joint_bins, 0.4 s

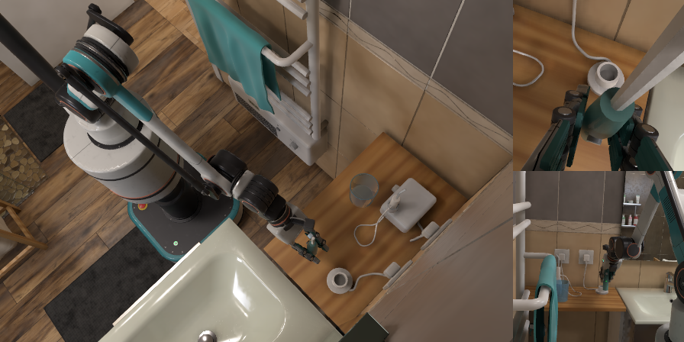R joints 77 38 147 -3 52 7, 200 -704 122, 9 -61 -79, -99 -14 0, 28. Torso joints 186. Camera 65 -864 1316, 14 34 -93, 72 -68 -14

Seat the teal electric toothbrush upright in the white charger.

133 148 89 135 149 120 48 128
